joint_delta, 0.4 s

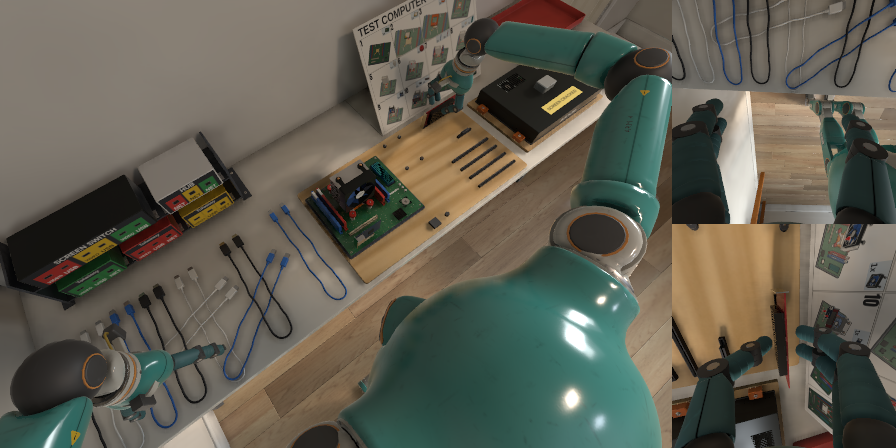R joints 92 90 -82 83 99 -65 15, 559 -480 85, 21 0 -98, 98 0 21, 25, tips 0 -22 145, 12 21 146, -12 21 147. L joints 53 137 -31 131 -53 71 -65, 303 384 218, 0 0 -100, 0 -100 0, 126, tips 0 75 145, 12 -74 147, -12 -74 147. Torso joints 427. Base. Camera 133 149 795, 38 -21 -90, -58 -81 -5

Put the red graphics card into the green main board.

R490495498498498510500501t500500500i500500500m500500500 B500500500
